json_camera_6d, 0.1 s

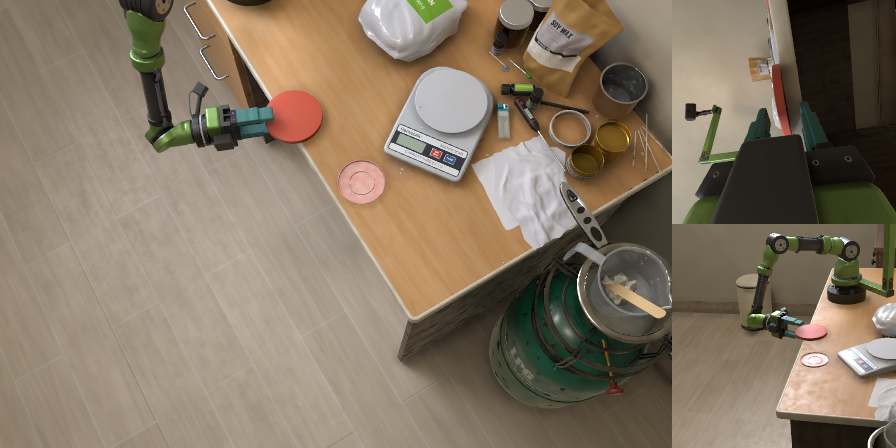R -137 -212 1473, 99 -14 2, 3 34 94, 44. Camera 1312, -3 -34 -94
{"arm": {"position": [-0.137, -0.212, 1.473], "rotation": [0.143, 0.929, -0.342, 0.029, 0.342, 0.939], "gripper": 0.044}}

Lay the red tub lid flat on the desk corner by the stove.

{"arm": {"position": [-0.137, -0.212, 1.473], "rotation": [0.143, 0.928, -0.343, 0.028, 0.343, 0.939], "gripper": 0.008}}
